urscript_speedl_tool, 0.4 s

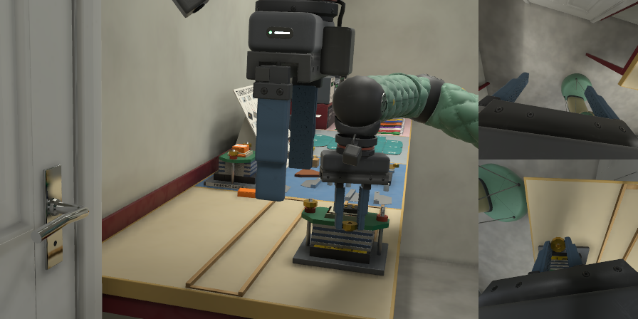R 204 305 1023, 0 100 0, -100 0 2, 27. L 44 102 489, 0 100 0, 28 0 96, 110. Base. Camera 422, 1 19 98, 100 -4 0

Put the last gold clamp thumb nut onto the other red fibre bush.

speedl(in_tool([-0.090, -0.067, -0.063, 0.00, 0.00, -1.57]), a=5) # right
rq_move(254) # right
speedl(in_tool([0.001, 0.000, 0.001, 0.00, 0.00, 0.00]), a=5) # left
rq_move(0) # left
set_base([0.000, 0.000, 0.000])
